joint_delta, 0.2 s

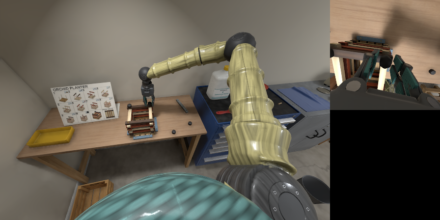R joints 111 43 53 101 102 66 -101, 759 -232 180, 0 0 -100, -47 -88 0, 40. Torso joints 791. Base. Head -27 46. Camera 122 -37 780, 62 -32 -72, -45 -89 0

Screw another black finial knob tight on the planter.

R490505516499492511243500 B500500500
